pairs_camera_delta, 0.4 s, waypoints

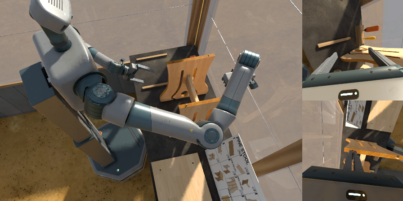R 400 -35 1024, 5 48 87, -98 19 -5, 6. L -30 -176 1452, 80 14 58, 57 -49 -66, 128. Base. Camera 2099, -5 -48 -88

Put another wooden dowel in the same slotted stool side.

R: position x=+1 y=+10 z=+21 rotation rx=+0.6 ry=-0.3 rz=+0.1 grip=-6 | L: position x=+0 y=+0 z=+0 grip=+1 | base forward=+0 left=+0 turn_left=+0.0
